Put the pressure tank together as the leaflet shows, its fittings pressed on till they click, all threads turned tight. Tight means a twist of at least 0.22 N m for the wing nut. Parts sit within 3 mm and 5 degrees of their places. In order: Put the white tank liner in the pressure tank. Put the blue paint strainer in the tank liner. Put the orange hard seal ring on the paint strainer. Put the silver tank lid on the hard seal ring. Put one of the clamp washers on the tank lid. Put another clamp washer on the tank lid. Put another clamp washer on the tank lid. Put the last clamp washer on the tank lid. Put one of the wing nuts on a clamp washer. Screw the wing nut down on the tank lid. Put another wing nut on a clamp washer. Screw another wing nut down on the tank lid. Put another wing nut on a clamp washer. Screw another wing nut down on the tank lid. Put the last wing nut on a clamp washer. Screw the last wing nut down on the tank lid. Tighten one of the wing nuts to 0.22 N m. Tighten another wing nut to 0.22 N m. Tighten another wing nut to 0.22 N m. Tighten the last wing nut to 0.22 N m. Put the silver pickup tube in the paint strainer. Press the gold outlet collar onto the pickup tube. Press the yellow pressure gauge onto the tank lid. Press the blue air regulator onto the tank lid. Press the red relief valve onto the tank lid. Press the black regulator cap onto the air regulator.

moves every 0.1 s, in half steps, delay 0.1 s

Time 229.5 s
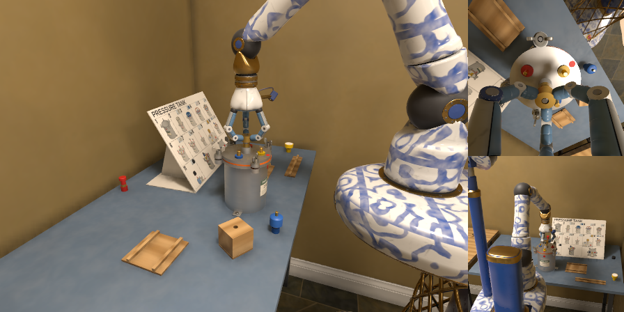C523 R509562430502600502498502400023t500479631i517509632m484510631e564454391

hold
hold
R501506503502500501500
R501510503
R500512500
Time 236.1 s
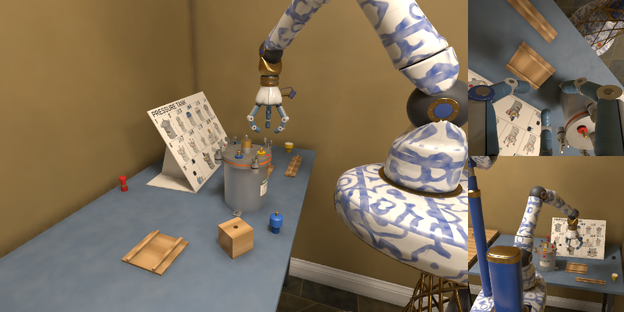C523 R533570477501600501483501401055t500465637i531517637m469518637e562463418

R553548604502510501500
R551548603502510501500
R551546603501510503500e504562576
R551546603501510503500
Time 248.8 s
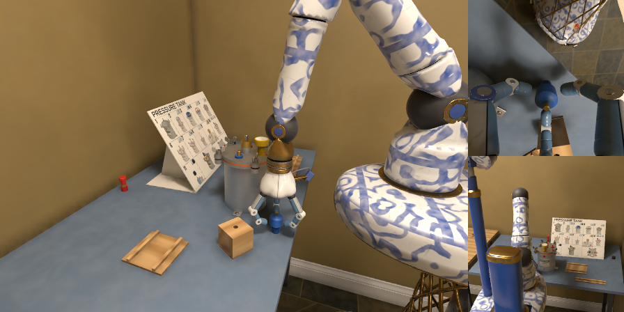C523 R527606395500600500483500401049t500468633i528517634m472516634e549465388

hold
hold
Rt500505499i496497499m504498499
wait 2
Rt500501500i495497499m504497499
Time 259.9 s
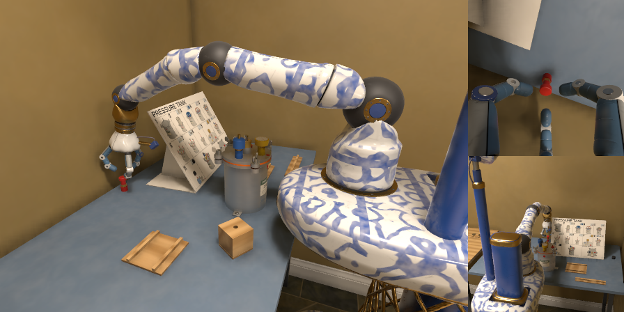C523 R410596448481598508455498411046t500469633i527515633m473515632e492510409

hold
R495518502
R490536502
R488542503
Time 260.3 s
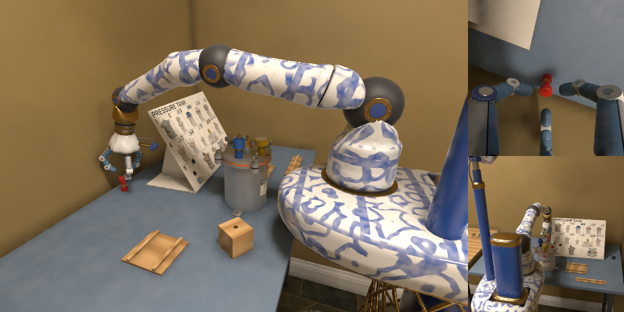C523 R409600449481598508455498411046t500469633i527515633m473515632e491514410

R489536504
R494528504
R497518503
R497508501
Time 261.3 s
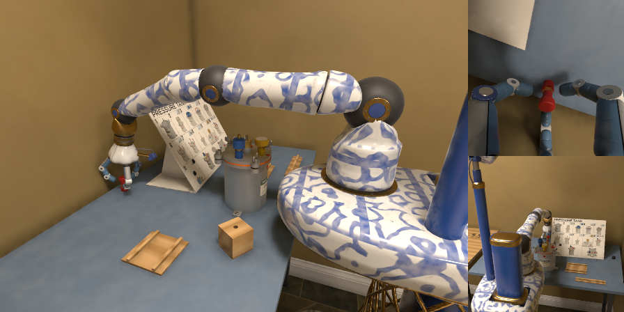C523 R408607449481598508455498411042t500470633i525514633m475515633e491522412

Rt500506500i495497500m504497500
Ri495497500m504497500
Ri495497500m504498500
Rt500503500i495497500m504498500
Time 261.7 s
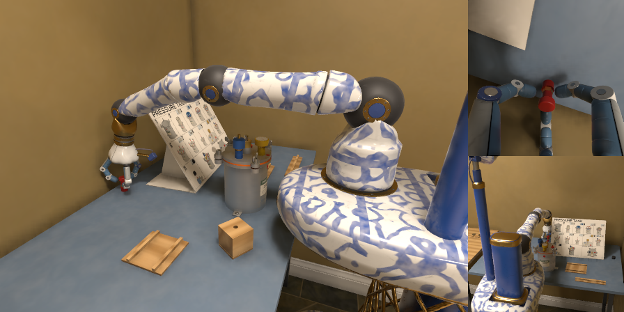C523 R408607449481598508455498411030t500476633i519511633m479512633e491522412

Rt500503500i495497500m504498500
Rt500503500i495497500m504498500
Rt500504500i495497500m504498500
Rt500504500i499500499m501500500
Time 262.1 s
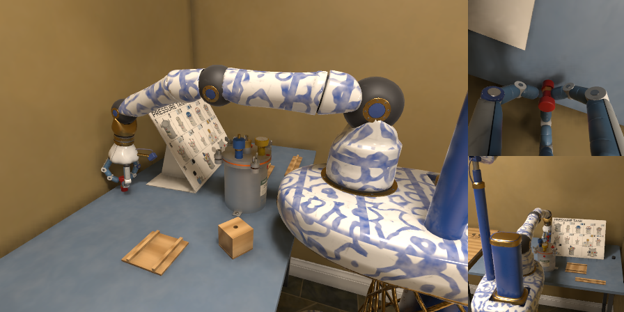C523 R408607449481598508455498411022t500479633i514508633m483510633e491522412

Rt500504500
Rt500500499i498499499m501499499
Rt500506496i488493493m511493493
Rt500513490i480488484m520488484
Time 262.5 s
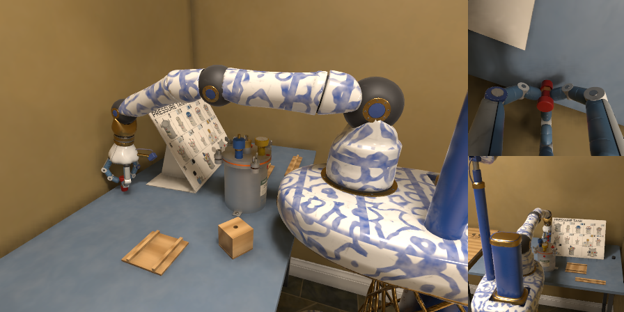C523 R408607449481598508455498411018t500482633i513507633m484509633e491523412

Rt500518487i476487477m524486478
R500480500t500514490i482490484m518490485
R503448499i482489484
R510412498
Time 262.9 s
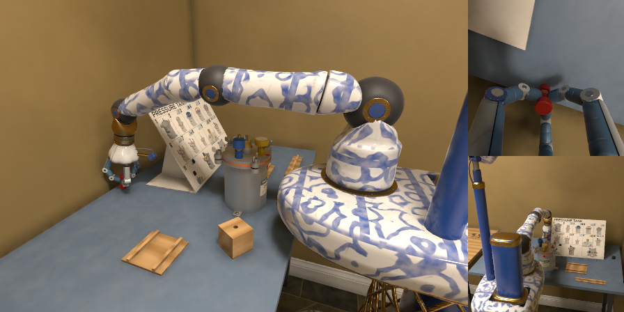C523 R408604449481598508455498411011t500484631i509506631m487507631e491518411

R517384496500498500500t500515489i481488482m520489483
R523370497501496498500t500516488i480487480m521489482
R528366497500494496500
R529366498500494496500
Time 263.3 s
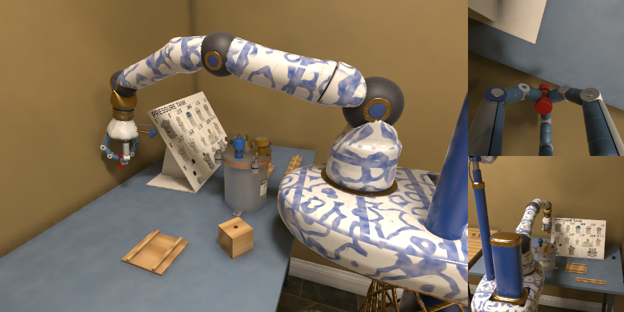C523 R411580449480598508456498410010t500484631i509505631m488507631e496498409

R531366498e531428485
R541372496500494496500
R557384494500492496500
R579414493501488494500
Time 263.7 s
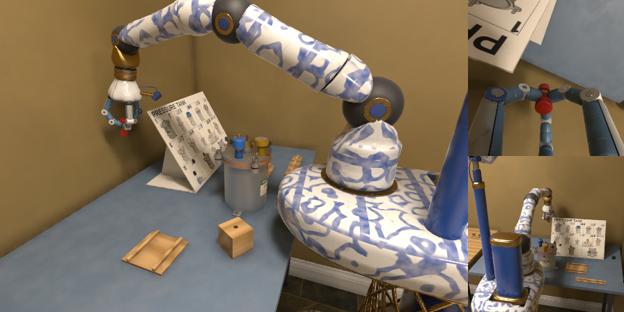C523 R419552448482598507460499408010t500485631i509505631m488507631e504481405

R605452489500484491500
R621484488500482491500
R631506490500482491500
R634514489500482491500
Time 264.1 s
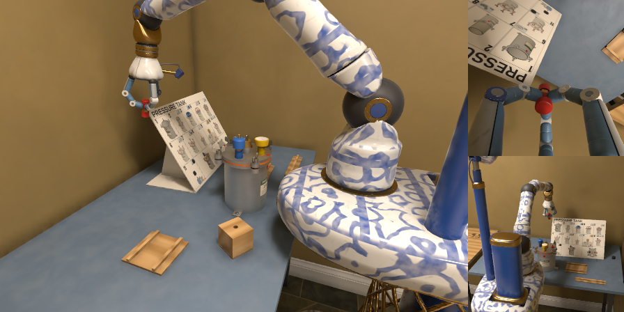C523 R442544447485599505470500405010t500485631i509505631m488507631e521462401

R634518489500482491500e577446479
R634518489500482491500
R636518490499480488500
R635518491499480488500
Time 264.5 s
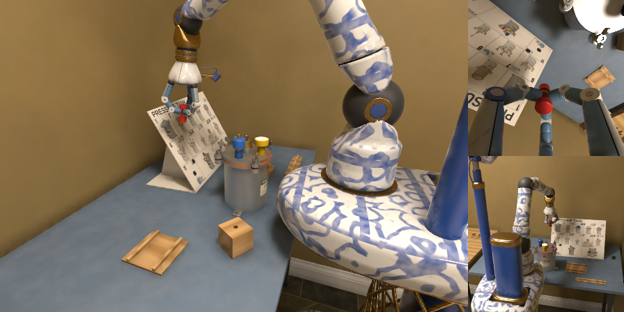C523 R471548444489599503482501402010t500485631i509505631m488507631e539451397

R635518491498482490500
R630518492498482490500
R623518493500484491500
R599518493499486493500
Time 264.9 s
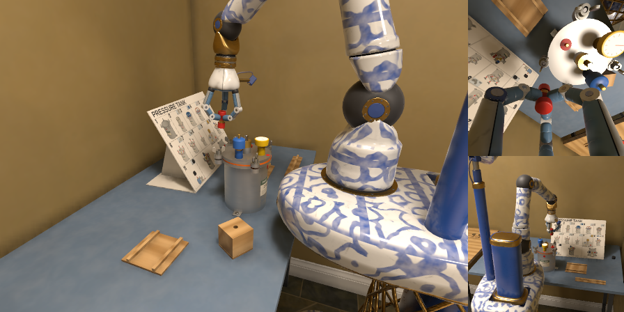C523 R499552442494600501496501400010t500485631i509505631m488507631e555446394

R568512495498490495500
R536506498
R513502499499498497500
Rt500516487i480486480
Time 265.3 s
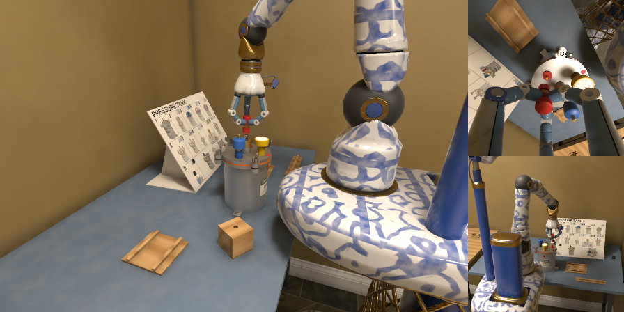C523 R511554441497600500501500400010t500485631i509505631m488507631e560445393

hold
R500500500501500498500
hold
hold
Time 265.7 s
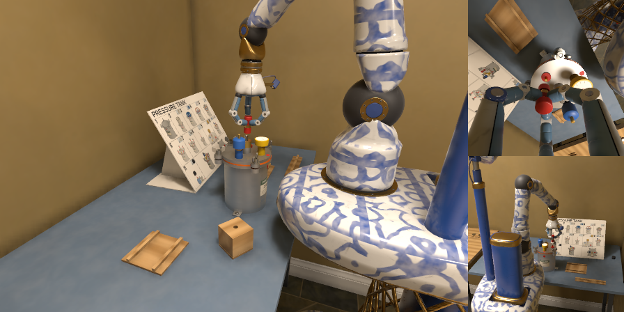C523 R512555441498600500502500400010t500485631i509505631m488507631e559445393

R506518501501500498500
R511536500502500496500
R507536499
R503524499
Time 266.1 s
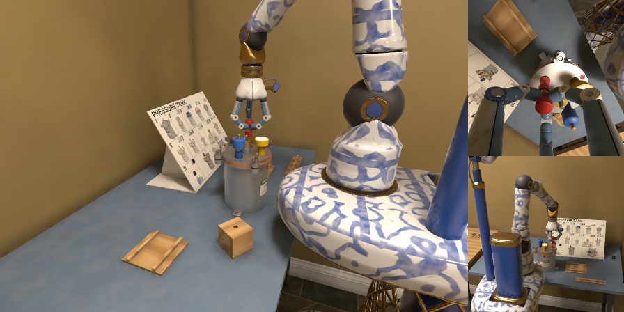C523 R513560441499600500502501400010t500485631i509505631m488507631e556446395

R502512501
R502504501
hold
hold
R502510501
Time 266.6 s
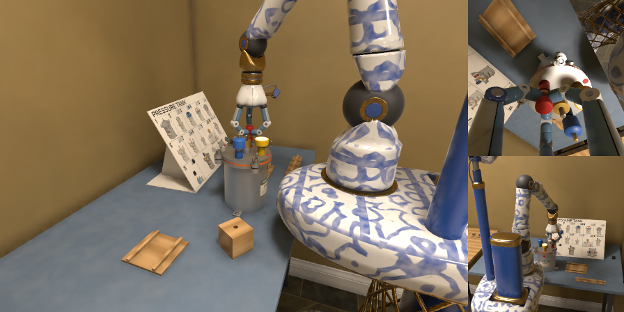C523 R513562441499600501502501400010t500485631i509505631m488507631e555446395

R502522501
R502526501
R504526502
R504524502501500498500t500516488i479488479m521488481
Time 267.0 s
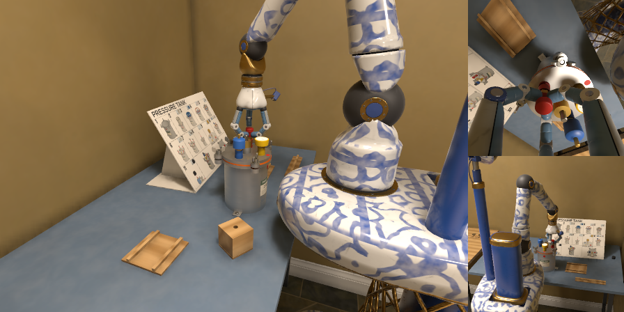C523 R513564441499600501502501400011t500484631i509505631m488507630e553446396

hold
hold
R504508502
R504502502
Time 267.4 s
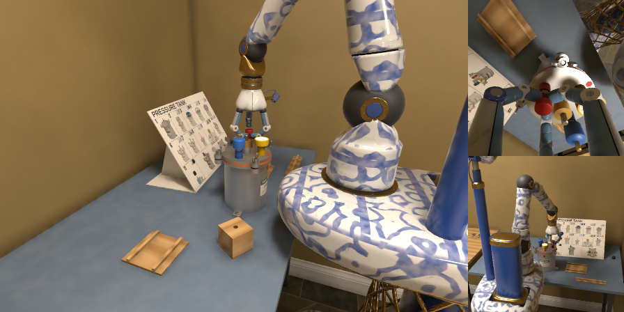C523 R513565441499600502502502400011t500485630i509505630m488507630e553446396

R504496502
R504494502
R504494502
hold
hold
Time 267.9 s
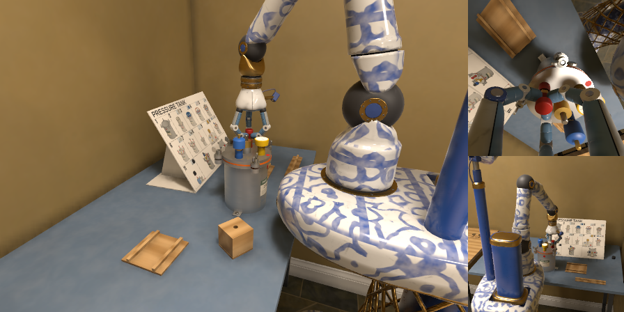C523 R513564441500600501502501400010t500485631i509505631m488507631e553446396

R502498501
hold
hold
hold
R500498500
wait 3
R502498501t500511492i484491486m516491487
R504496502t500503498i495497497m505497497
Rt500499500i501500500m500500501
Rt500498500i501501500m499501500
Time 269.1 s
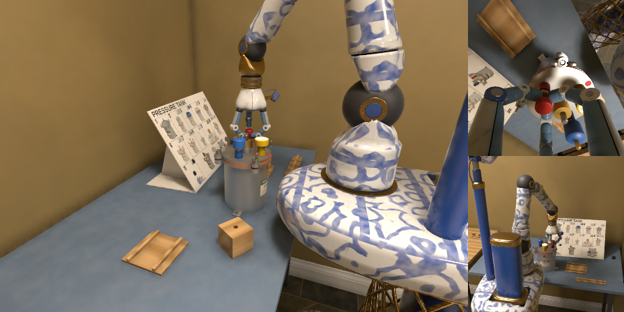C523 R513564441500600501502501400011t500484632i509506632m487507631e553446396

Rt500498500i502501500m498501500
R502494501t500498499i502501499m498501499
R502478501t500494500i508504500m495503500
R500458500t500487500i516508500m489506500
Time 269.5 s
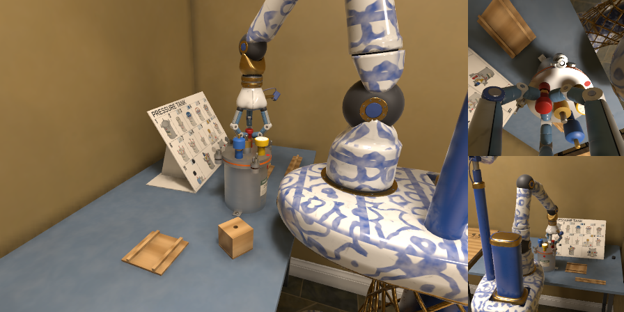C523 R513562441500600501502501400021t500480632i513508632m482511633e555446395

R500442500t500485502i518510500m487507499
R500440500t500493501i510506501m491505500
R500454500t500499500i503502500m497501500
R500472500i499499500m501499500
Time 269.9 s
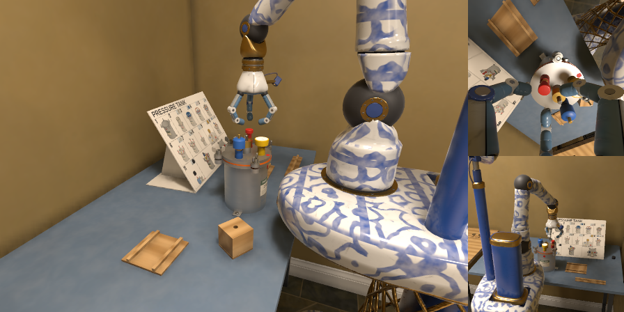C523 R513551441499600501502501400048t500468633i527516632m472516632e563444392

R500488500
Rt500501500
hold
hold
B500498500
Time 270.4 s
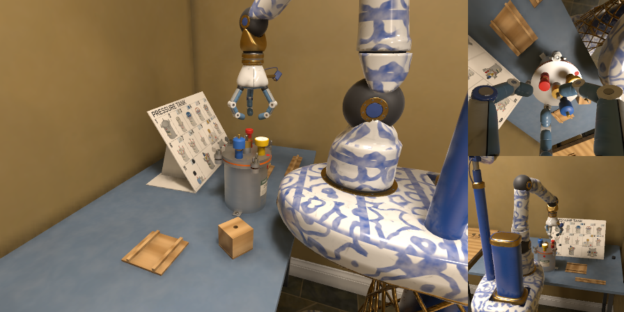C523 R513549441500600501502501400044t500470632i527515632m473515632e563444392

B500492500
B499483500
B499475500
B498467500
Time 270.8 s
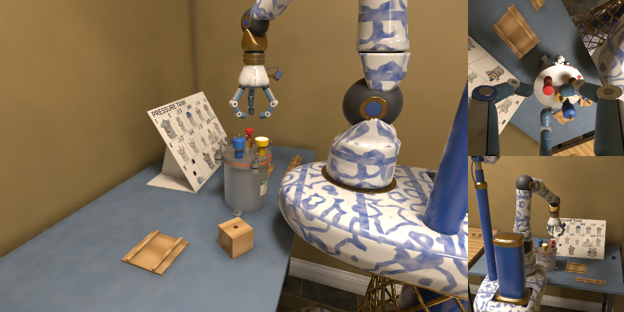C523 R516549447500600501502501400044t500470632i526515632m473515632e566444398

B498460500
B498455500
B498451500
B498448500
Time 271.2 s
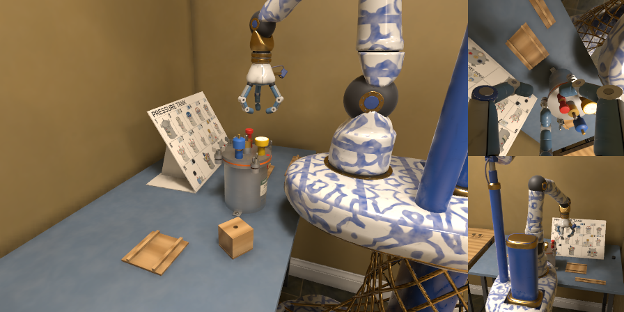C523 R523549465500600501502501400044t500470632i526515632m473515632e573444415

B498447500
B498449500
B498451500
B498455500
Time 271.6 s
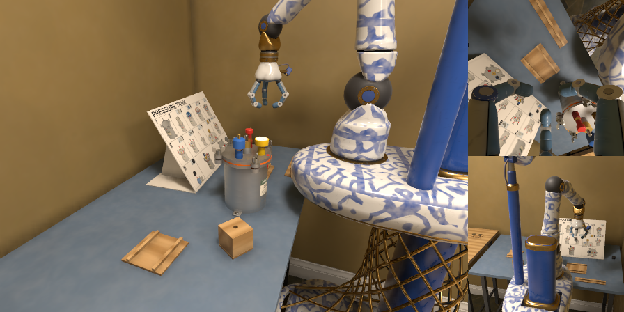C523 R531549485500600501502501400044t500470632i526515632m473515632e581444435

B498461500
B499468500
B499476500
B499485500
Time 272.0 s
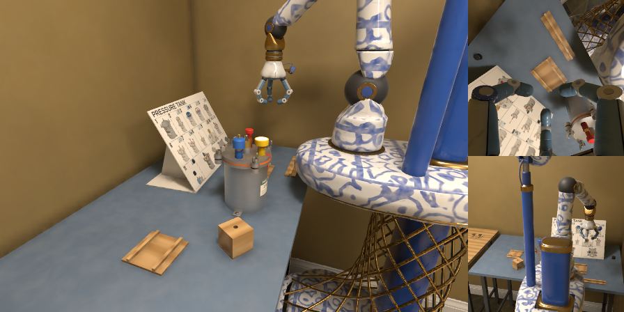C523 R536549498500600501502501400044t500470632i526515632m473515632e586444449

R499498497 B500493500
hold
hold
hold
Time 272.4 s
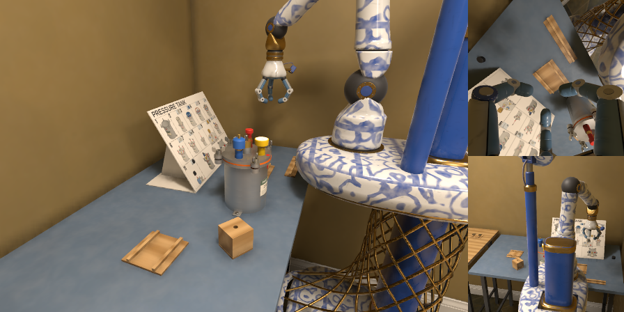C523 R537549500500600501502501400044t500470632i526515632m473515632e587444450

hold
hold
R485516524500504500500
R469534552500508500500
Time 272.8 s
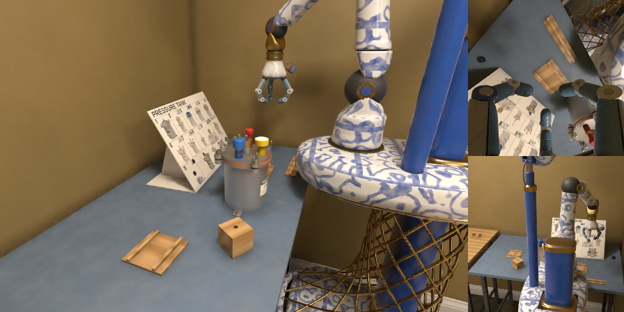C523 R536550501500600501501501400044t500470632i526515632m473515632e584445451

R452550579498512499500
R446558594499514502500
R443564600499516502500
R442566601501516503500
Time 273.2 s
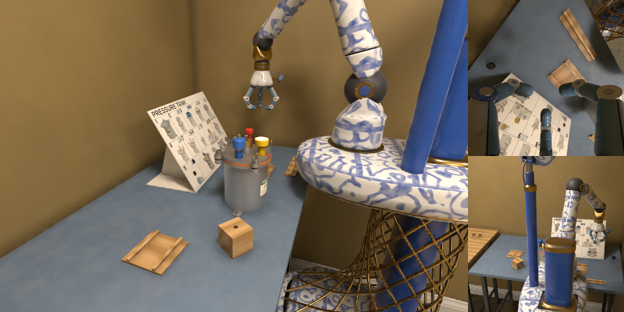C523 R525562520501600500491500400044t500470632i526515632m473515632e562453465

R441564601501516503500
R442564601501518503500
R442564601502518501500
R442566601502516501500
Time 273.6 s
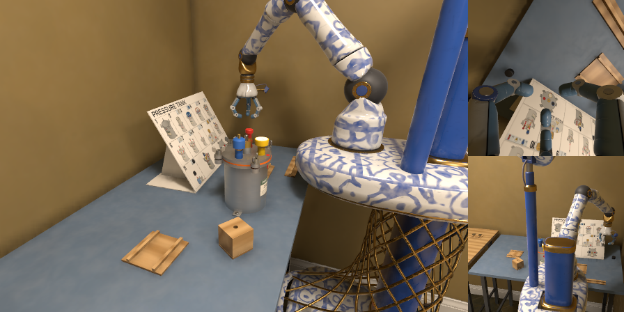C523 R513576542501600499479499402044t500470632i526515632m473515632e546470482

R443570600503516503500
R448576593503516503500
R461586570503512503500
R474594545503508503500
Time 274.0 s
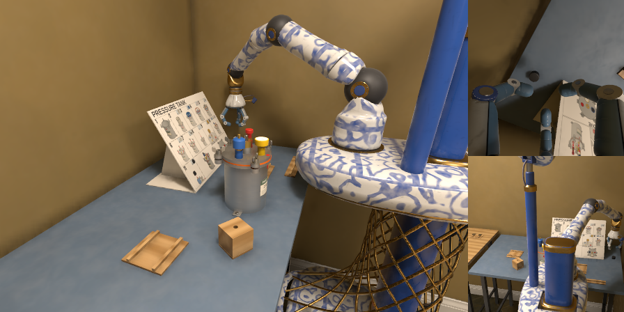C523 R502592560501600499470500405044t500470632i526515632m473515632e538495497

R484574526
R493546516501502503500
R497522507
hold
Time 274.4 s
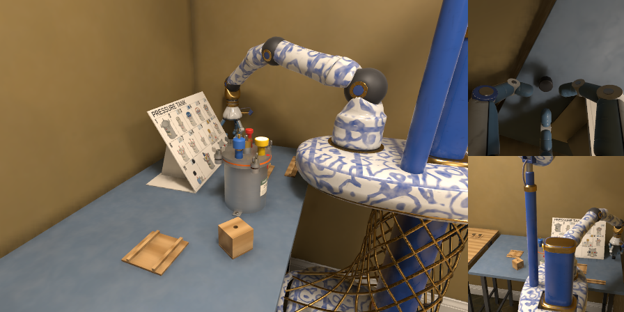C523 R500604564501600499468499405044t500470632i526515632m473515632e538506502

hold
hold
hold
R502524501e493514495
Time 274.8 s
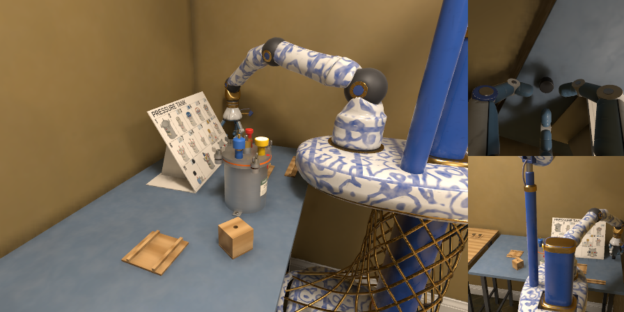C523 R500604564500600500468500405044t500470632i526515632m473515632e538505502

R503546499502500501500
R503544499
R501528498
R501514498
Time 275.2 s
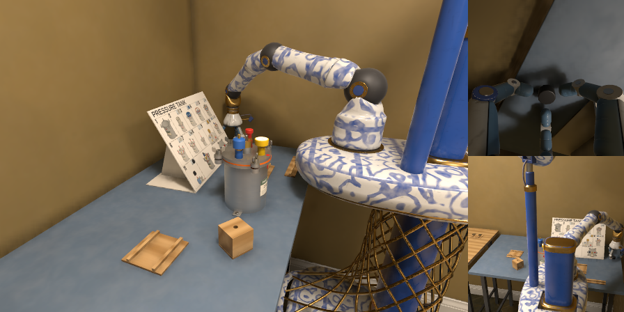C523 R500612564500600500468500405044t500470632i526515632m473515632e536509502

hold
R500500500
hold
Ri498499500m502499500
Rt500503500i496498500m504498500
hold
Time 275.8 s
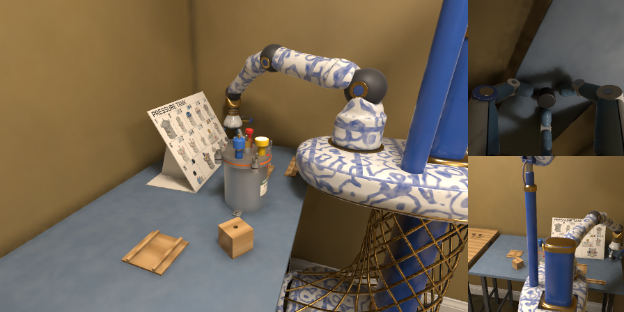C523 R500613564500600500468500405042t500470632i525514632m475514632e536511502

Rt500505500i496498500m504498500
Rt500505500i496498500m504498500
Ri496498500
Rt500503500i496498500m504498500
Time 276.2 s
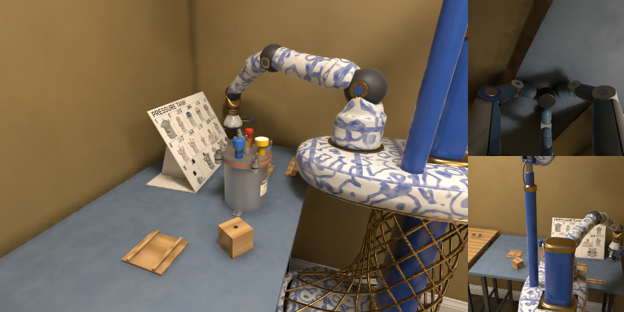C523 R500613564500600500468500405031t500476632i520512632m479512632e536511502

Rt500503500i496498500m504498500
Rt500503500i496498500
Rt500503500i496498500m504498500
Rt500502498i496498498m504498498
Rt500509494i487492490m513492491
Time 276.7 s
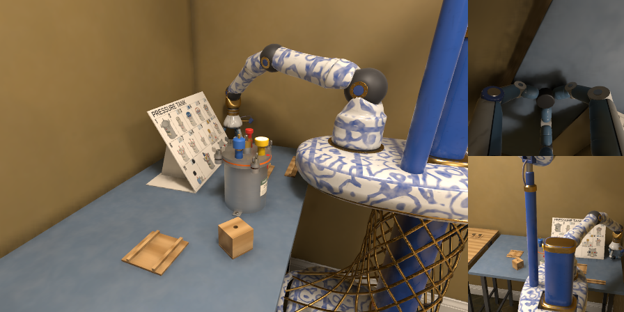C523 R500613564500600500468500405024t500479633i517510633m483510633e536510502

Rt500516489i479488481m521488482
Rt500517488i478487480m523487480
R500494500m522487482
R501466494
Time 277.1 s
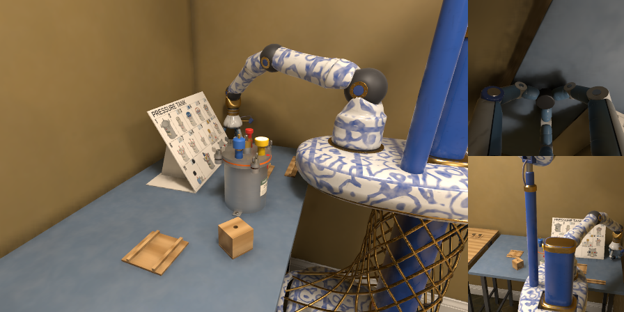C523 R500613564500600500468500405021t500480631i516509631m485509631e536510502

R499432487m521487482
R501400478
R501382468
R502394440
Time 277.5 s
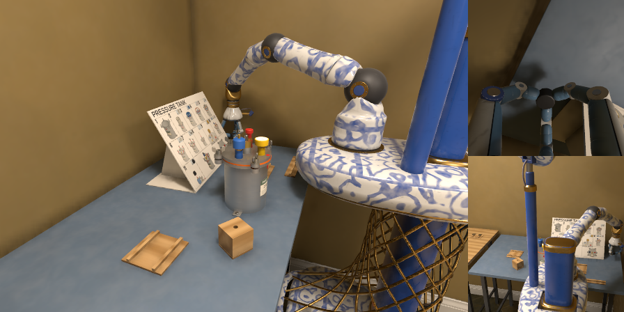C523 R500597561499600501468501405021t500480631i516509631m484509631e538494496

R502418411499500497500
R502440390e504412417
R504452375e509418410
R505456369
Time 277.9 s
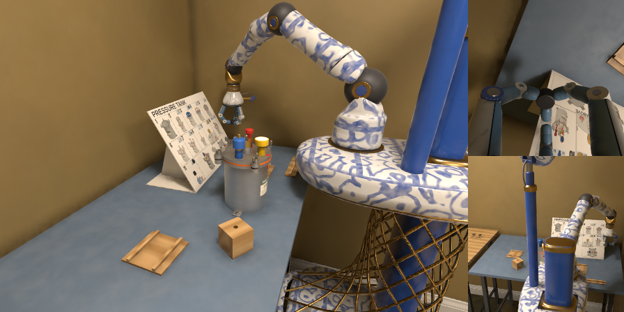C523 R501580541499600501467501406021t500480631i516509631m485509631e540474479

R505456369499498497500
R505458369
R505458369
R505458369497500497500
